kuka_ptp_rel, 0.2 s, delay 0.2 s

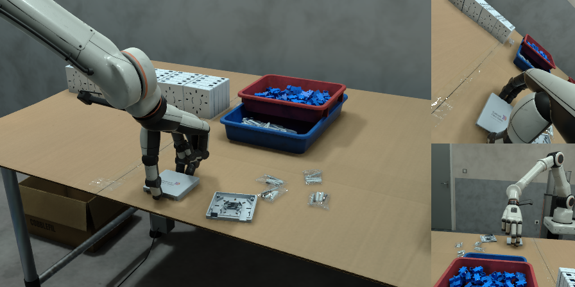R joints 55 27 104 41 44 -107, 500 -420 21, 1 -2 -100, 100 0 1, 81, tips 21 12 176, 33 114 178, 9 114 177, -14 57 91, -30 56 82. Torso joints 378. Camera -267 -973 529, 79 46 -42, 49 -87 -2

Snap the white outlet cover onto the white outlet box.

PTP_REL {A1 0.02, A2 -0.56, A3 -0.07, A4 -0.77, A5 0.45, A6 0.68}
GRIP(65.0)
SET_thumb({thumb_x 0.0, thumb_y 1.2, thumb_z -0.5})
SET_index({index_x 0.3, index_y -1.4, index_z -0.1})
SET_middle({middle_x 0.5, middle_y -1.3, middle_z 0.0})
SET_ring({ring_x 0.1, ring_y 0.5, ring_z -2.5})
SET_little({little_x -0.3, little_y 0.6, little_z -1.8})
